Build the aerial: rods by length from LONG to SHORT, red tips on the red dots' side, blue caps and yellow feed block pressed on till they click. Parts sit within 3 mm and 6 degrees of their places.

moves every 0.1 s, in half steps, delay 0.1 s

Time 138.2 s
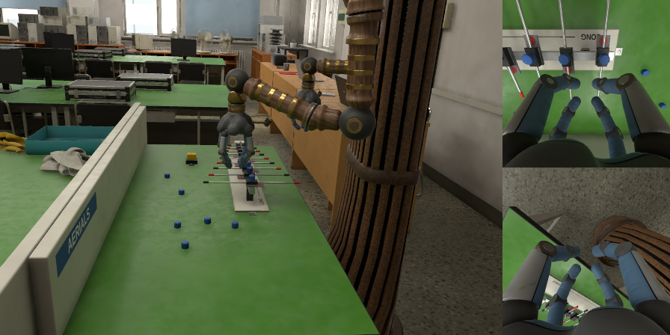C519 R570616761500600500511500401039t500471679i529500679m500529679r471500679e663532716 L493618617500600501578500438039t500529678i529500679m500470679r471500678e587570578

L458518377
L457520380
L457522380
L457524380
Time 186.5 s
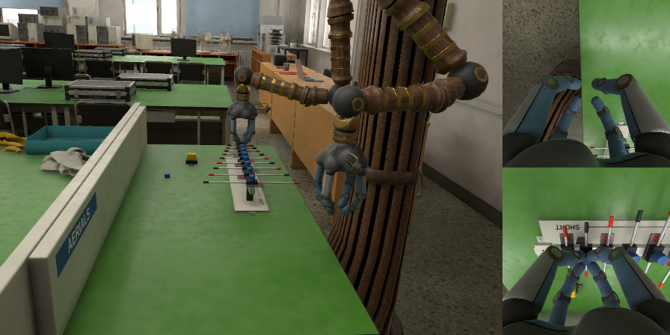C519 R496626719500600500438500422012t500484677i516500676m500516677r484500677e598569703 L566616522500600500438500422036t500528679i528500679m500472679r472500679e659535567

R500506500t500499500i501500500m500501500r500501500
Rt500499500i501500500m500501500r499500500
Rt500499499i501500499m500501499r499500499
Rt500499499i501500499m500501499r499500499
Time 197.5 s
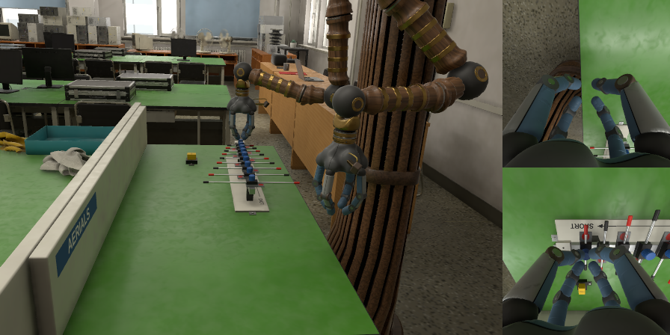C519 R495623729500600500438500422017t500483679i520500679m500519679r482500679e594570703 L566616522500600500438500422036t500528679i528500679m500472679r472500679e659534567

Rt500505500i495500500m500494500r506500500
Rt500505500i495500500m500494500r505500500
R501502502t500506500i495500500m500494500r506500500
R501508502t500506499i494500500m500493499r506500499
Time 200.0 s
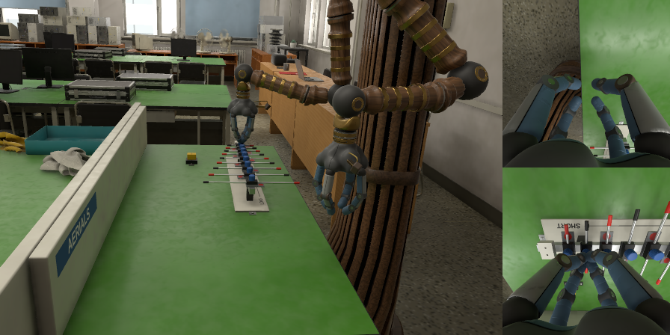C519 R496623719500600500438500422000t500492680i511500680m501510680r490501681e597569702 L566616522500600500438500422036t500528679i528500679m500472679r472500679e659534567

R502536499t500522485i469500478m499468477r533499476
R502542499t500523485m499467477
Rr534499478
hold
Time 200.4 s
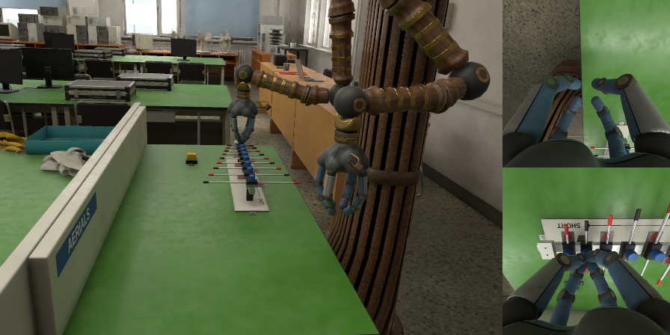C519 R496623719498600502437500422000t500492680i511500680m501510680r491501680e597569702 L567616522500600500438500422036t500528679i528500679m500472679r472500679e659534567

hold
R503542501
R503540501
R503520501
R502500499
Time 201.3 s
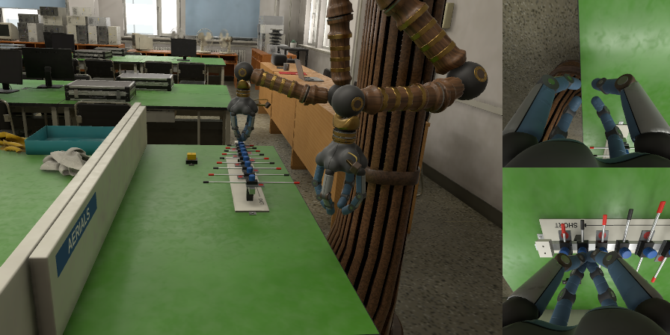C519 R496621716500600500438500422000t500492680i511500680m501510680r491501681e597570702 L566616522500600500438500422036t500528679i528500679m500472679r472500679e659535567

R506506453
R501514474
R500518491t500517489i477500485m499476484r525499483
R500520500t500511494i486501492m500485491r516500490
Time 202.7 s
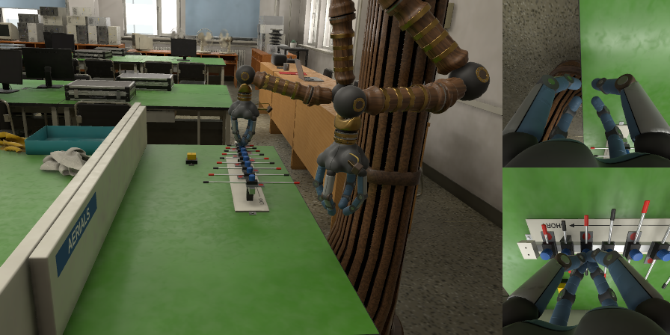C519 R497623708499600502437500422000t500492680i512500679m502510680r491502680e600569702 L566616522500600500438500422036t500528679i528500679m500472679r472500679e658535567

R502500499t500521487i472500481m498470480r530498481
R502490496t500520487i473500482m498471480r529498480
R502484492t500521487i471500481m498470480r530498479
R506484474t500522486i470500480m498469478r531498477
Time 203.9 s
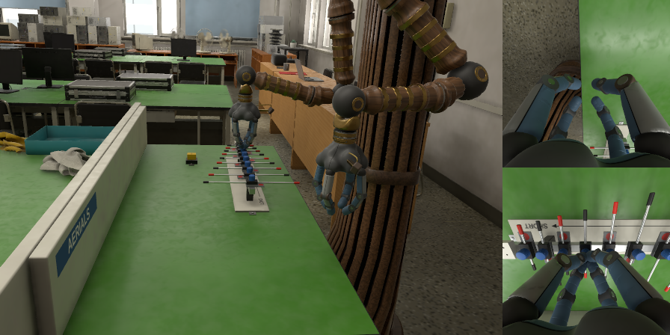C519 R499623694500600500438500422000t500491680i512500680m502510681r490502681e601569702 L566616522500600500438500422036t500528679i528500679m500472679r472500679e659534567

R503530501t500508495i490500494m500489493r511500494
R504536500t500509495i488500494m499488493r512500495
R504540500t500511494i487501493m498487492r513500494
Ri486501492m498486492r514499494
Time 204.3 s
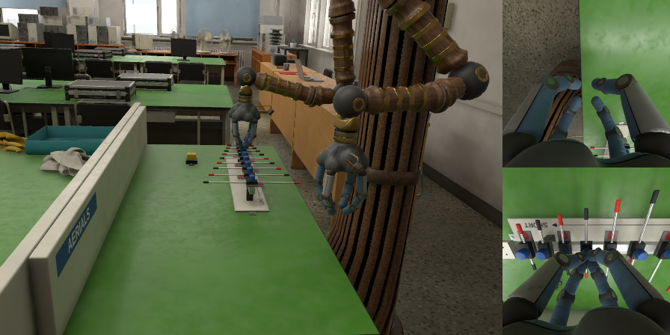C519 R498624695498600501438500422001t500490680i513499680m503510680r492501679e601568702 L566616522500600500438500422036t500528679i528500679m500472679r472500679e659534567

R506540499t500513493i484501491m497484491r515499493
Rt500514493i483501491m497483490r516499492
Rt500515493i481501490m497481490r518499491
R506538499t500516492i480501489m497480489r519499490
R504520500t500516491i479501488m497479488r520498489
R506500499t500517490i478501487m497478486r521498488
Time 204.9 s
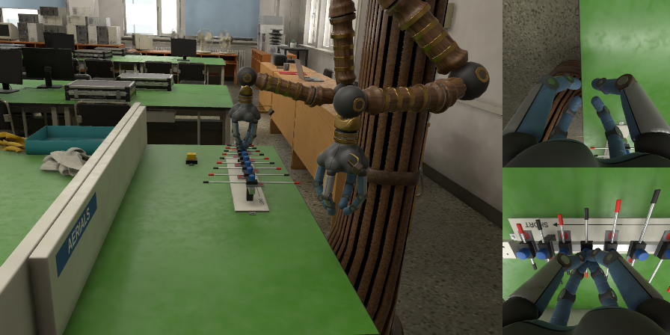C519 R498624695498600501438500422000t500491681i513499680m503510680r492502680e601569703 L566616522500600500438500422036t500528679i528500679m500472679r472500679e659534567

R504490495t500518489i477501486m497477485r523498486
R502484492t500514492i481501489m498480488r520498488
R504484470t500515491i480501488m498479487r521498487
R508488449t500516490i479501487m498478486r522498485
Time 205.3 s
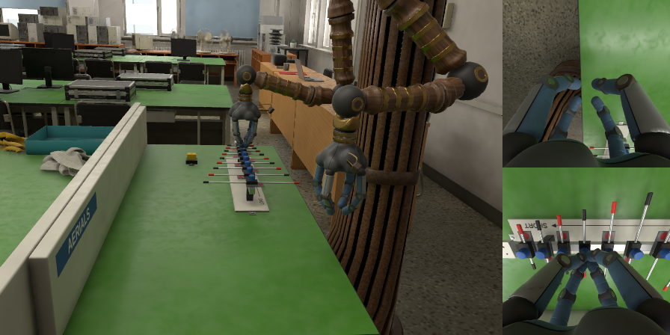C519 R499622694500600500438500422000t500491680i512499680m502510681r491502681e601569702 L566616522500600500438500422036t500528679i528500679m500472679r472500679e659535567

R508498445i478501486m498477485r523498485
R506508453t500518489i476501485m498475484r525498484
R502514471t500520487i473501482m498472481r528498481
R501514486t500515491i480501488m498479487r521498487
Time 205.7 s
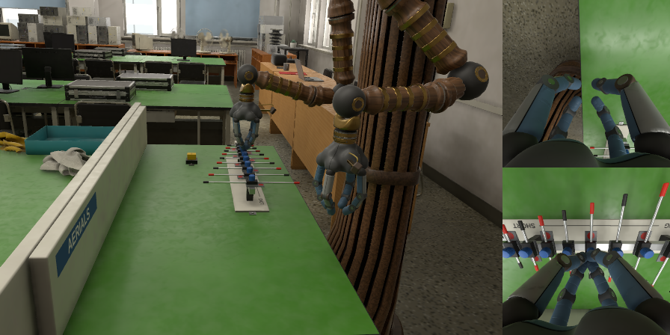C519 R500621683500600500438500422000t500491680i512499680m502510680r491502680e601569702 L566616522500600500438500422036t500528679i528500679m500472679r472500679e659534567

R502516496t500508495i489501494m498488493r512499493
R503518501t500505497i494501497m499493496r507499496
R501522502t500505497i494501496r507500496
R503530501t500508495i489501494m499488493r511499494
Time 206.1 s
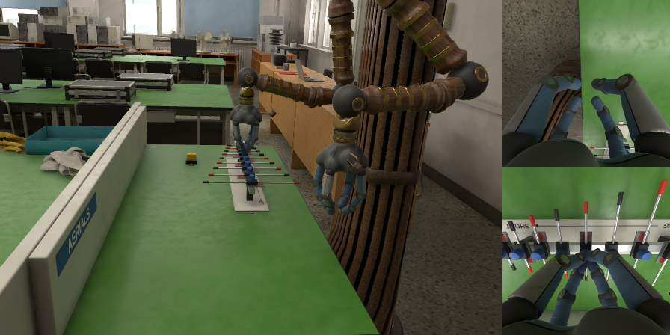C519 R500623681500600500438500422001t500491680i513499680m502511681r491502680e601569702 L566616522500600500438500422036t500528679i528500679m500472679r472500679e659534567

R504536500t500510495i487501493m498487493r512499495
R504540500t500511494i486501492m498486492r514499494
R504540500t500512494i485501492m497484491r514499494
Rt500513493i483501491m497483490r515499493
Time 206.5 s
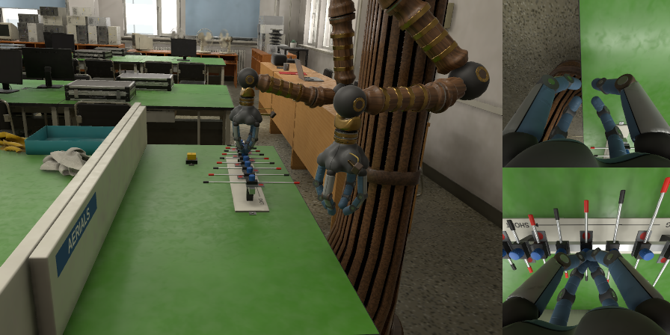C519 R500624681498600501438500422001t500490680i513499680m504511680r492502679e601569702 L566616522500600500438500422036t500528679i528500679m500472679r472500679e659534567

Rt500515493i482501490m496482490r517498492
Rt500516492i481501489m496480489r518499491
R506538499t500516491i480501488m496479488r519499490
R506520499t500517490i479501487m496478486r520498488
R506500499t500518489i477502486m496477485r521498487
R504490495t500518489m496476485r523498486
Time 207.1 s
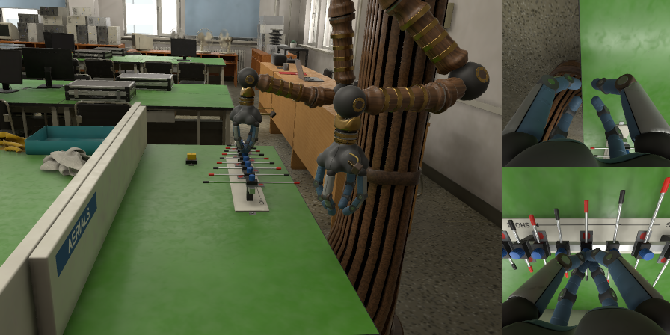C519 R500623681499600501438500422000t500491681i512499680m504510681r493502680e601569702 L566616522500600500438500422036t500528679i528500679m500472679r472500679e659535567

R503484489t500515491i480501488m496479487r519498487
R505482468t500516490i479501487m497478486r520498486
R509488447i478501487m497477486r522498486
R508498440t500518489i475501485m497474484r524498484
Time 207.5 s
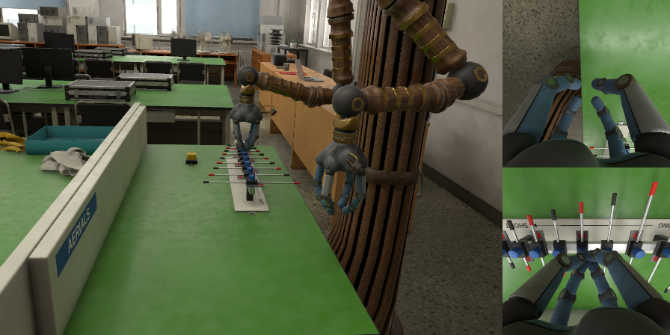C519 R501621678500600500438500422000t500491681i512499680m503510681r492502680e600569702 L566616522500600500438500422036t500528679i528500679m500472679r472500679e659535567

R505508449t500521487i472501482m497471480r528498481
R502514467t500520487i473501482m497471481r527498481
R501516486t500515491i480501488m497479487r520498488
R502516496t500509495i489502494m498488493r511499494
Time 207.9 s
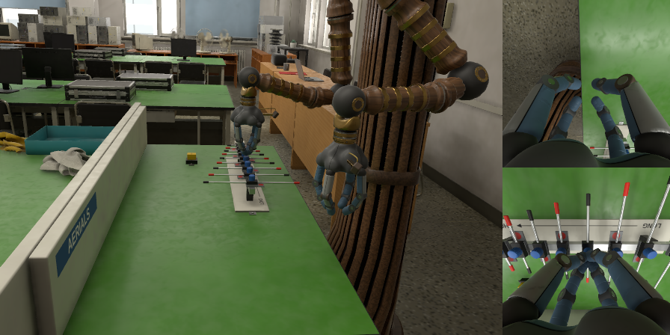C519 R502621666500600501438500422000t500491680i512499680m503510681r492502680e598569702 L566616522500600500438500422036t500528679i528500679m500472679r472500679e659534567

R503518501t500505497i494502497m498493496r506499497
R501522502i494502496
R504530502t500509495i489502494m498488493r510499494
R505536502t500510494i487502493m497486492r511499494
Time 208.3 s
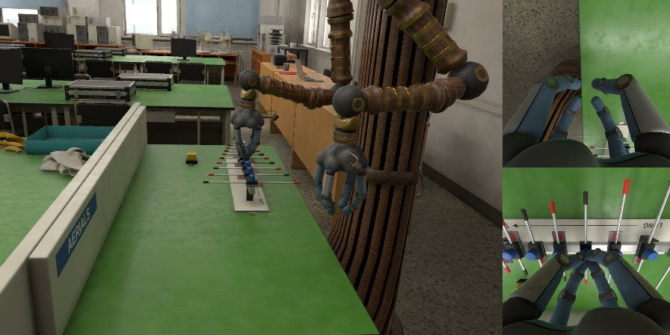C519 R502623665499600500438500422002t500490681i513499681m503511681r492502680e598569702 L566616522500600500438500422036t500528679i528500679m500472679r472500679e659534567

R504540500t500512494i486502492m497485491r513499494
R504540500t500512494i485501492m497483491r514498494
Rt500513493i483501491m497482490r516498493
Rt500515492i482501490m496481489r517498492
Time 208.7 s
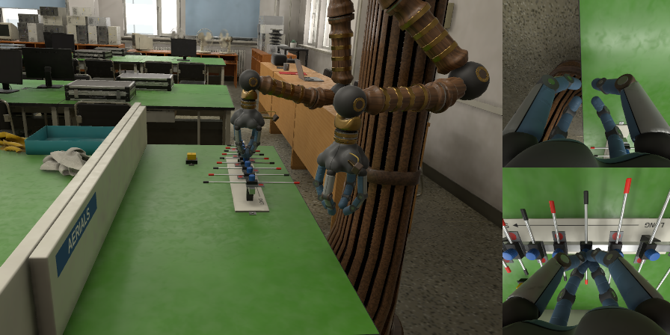C519 R502624665498600501438500422001t500490680i513499680m504511680r493502679e598569702 L566616522500600500438500422036t500528679i528500679m500472679r472500679e659534567

Ri480501489m496479488r518498491
R504538500t500517491i479501488m496478487r519498490
R504520500t500517490i478502487m495477486r520498489
R506500499t500518489i477502486m495476485r521498488
R504490495t500515491i482502489m496480488r516498489
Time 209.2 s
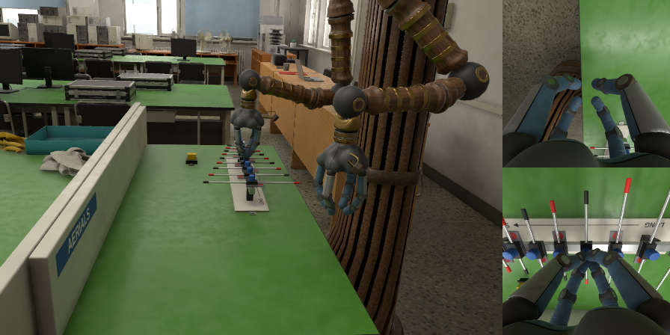C519 R502623665499600501438500422001t500490681i512498680m504511681r494502680e598569702 L566616522500600500438500422036t500528679i528500679m500472679r472500679e659535567

R503482489t500515491i480501488m496479487r519498487
R505480465t500516490i479501487m496477486r520497486
R508486440t500518489i477501485m496475484r522497485
R509498435t500519488i475501483m496473482r525498483
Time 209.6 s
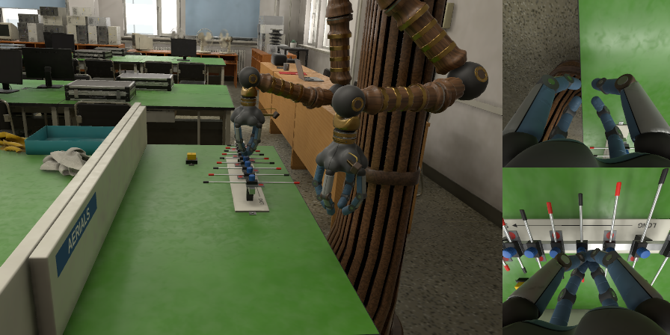C519 R502621663500600500438500422000t500491681i512499680m504511681r493502680e596570701 L566616522500600500438500422036t500528679i528500679m500472679r472500679e659535567

R507510443t500521487i472501481m496471480r527498481
R504516463t500519488i475501483m496473482r525497483
R502516483t500513492i484502490m497482489r516498490
R501516497t500506496i493502496m497492495r506499496
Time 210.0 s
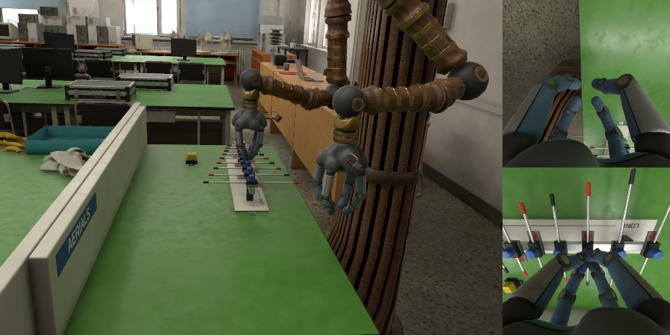C519 R504622649500600501438501422000t500491680i511499680m504510681r493503679e592570700 L566616522500600500438500422036t500528679i528500679m500472679r472500679e659534567

R501518502t500505497i494503497m498493496r505499497
R501522502i494503496
R503528501t500509495i489502494m498487493r510499495
R505534502t500511495i487502493m497485492r512499495
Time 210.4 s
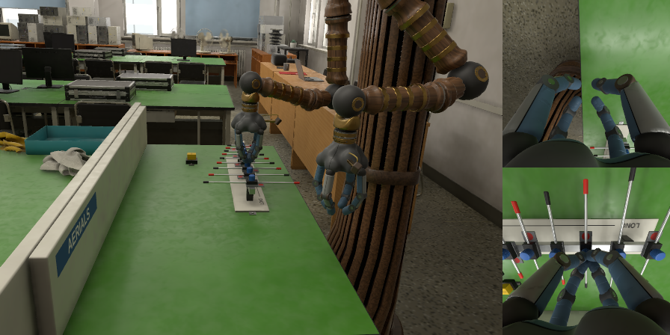C519 R504624648500600500438500422002t500490680i513499680m504512681r492503679e592570700 L566616522500600500438500422036t500528679i528500679m500472679r472500679e659534567

R504538500t500512494i486502492m497484491r513498494
R504540500t500513493i484502491m496482490r514498493
Ri483501490m496481489r516498492
Rt500514492i482501490m496480489r517498492
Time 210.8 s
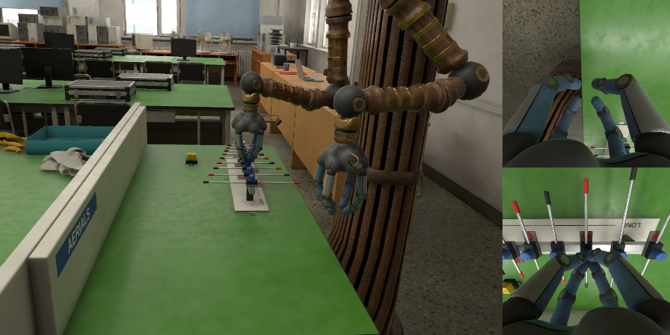C519 R504624649499600501437500422002t500491680i512499680m504512681r493503679e592570700 L566616522500600500438500422036t500528679i528500679m500472679r472500679e659534567

Rt500516492i480501489m496478488r518497491
R504536500t500517491i479501488m495477487r519497490
R506520499t500518490i478501487m495476486r520497489
R506500499t500518489i477501486m495475484r521497487
R506488494t500519488i476501485m495474483r523497486
R504480486t500514491i482501489m495480488r516497489
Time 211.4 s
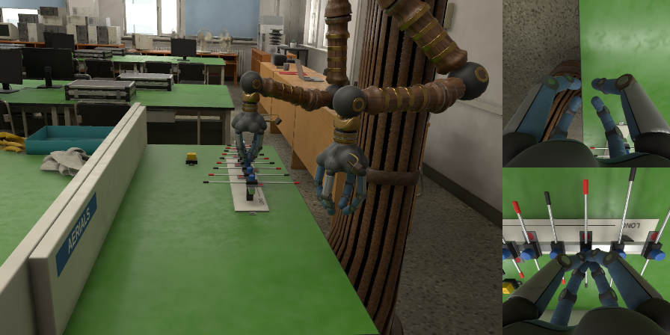C519 R504623648499600501438500422001t500491681i512499680m505511681r493503680e592570700 L566616522500600500438500422036t500528679i528500679m500472679r472500679e659535567

R505480460t500515491i480501488m495478487r518497488
R509486435t500518489i476501485m495474483r522497484
R509498431t500521487i473501482m496471480r525497482
R507510439i472501482m496470480r526497482
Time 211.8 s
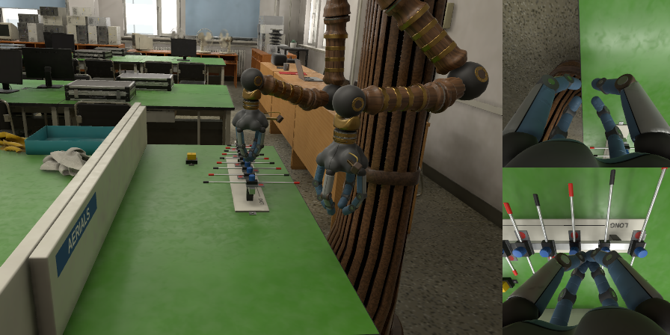C519 R505620639500600500438500422001t500491681i512499680m504511681r493503679e588571699 L566616522500600500438500422036t500528679i528500679m500472679r472500679e659535567

R503514461t500523486i471502480m496469478r528497480
R504516482t500521487i473502482m496471481r525497483
R502518496t500513492i483502489m496481488r516497490
R501518502t500507496i492502495m497490494r506498496
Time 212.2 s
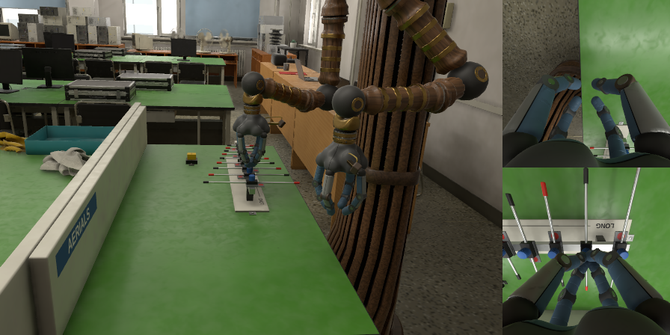C519 R506622630500600501438501422000t500491680i512499680m504511681r493503679e583571697 L566616522500600500438500422036t500528679i528500679m500472679r472500679e659534567

R501520502t500505496i495503496m497493495r504498497
R501528502t500513492i484502490m497481489r515498491
R501534502t500520487i473502482m497470480r525498483
R503538501t500524485i468502479m496466477r531498481
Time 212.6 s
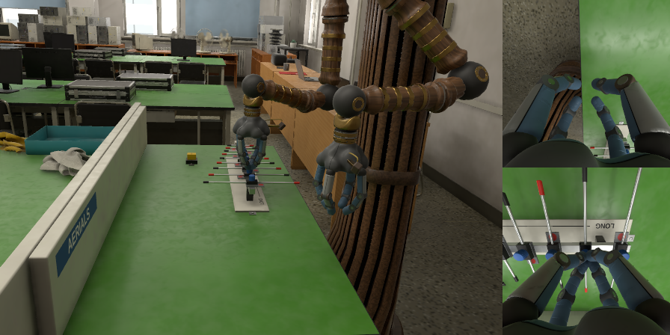C519 R506624630499600500438500422002t500490680i513499679m505511680r493502678e583571697 L566616522500600500438500422036t500528679i528500679m500472679r472500679e659534567

R503538501t500524485i469502479m496467477
hold
Rt500525485i468502478m494466477r530497480
R504540500
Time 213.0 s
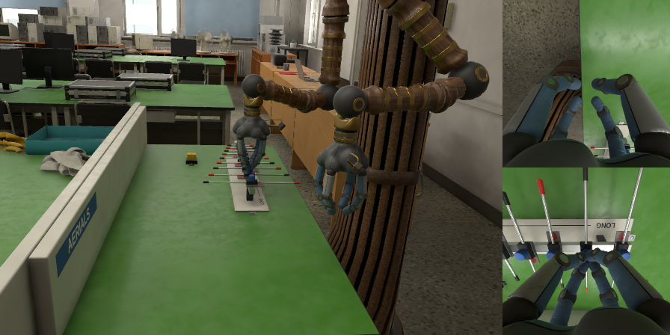C519 R506624630499600501437500422000t500490680i512498679m506510680r495503678e583571697 L566616522500600500438500422036t500528679i528500679m500472679r472500679e659534567

R504536500
R504518500
R503500498m494466476
R503486494t500523485i470502479m494468477r527497480
R503478485t500525484i468502478m494466476r531497479
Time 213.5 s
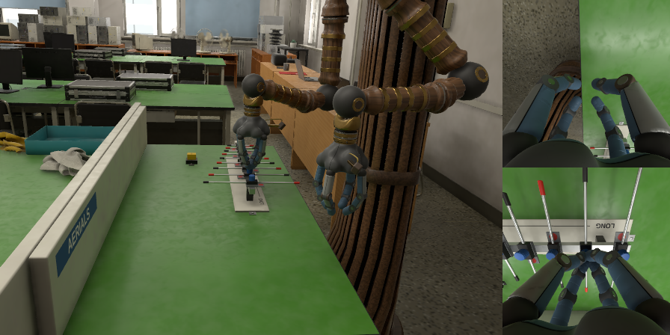C519 R506623630500600501438500422000t500491681i511498680m506511681r495503679e583571697 L566616522500600500438500422036t500528679i528500679m500472679r472500679e659535567

R508478457t500522485i471502480m494468478r527497480
R511486430m494469478r526497480
R509498423t500523485i470502480m494468478r527497479
R508510433t500524485i468502478m494466476r529497478
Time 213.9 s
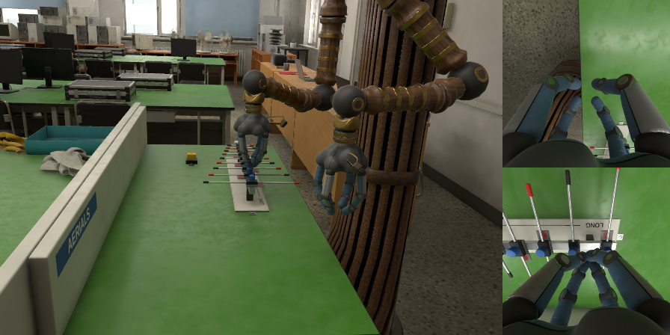C519 R507619620500600500438500422000t500491680i512498680m506511681r495503679e577571694 L566616522500600500438500422036t500528679i528500679m500472679r472500679e659535567

R506516458
R503516480t500521486i472502481m495470479r525497481
R502518495t500514491i481503488m496479487r516496489
R503518501t500508495i490503494m496488493r507497495
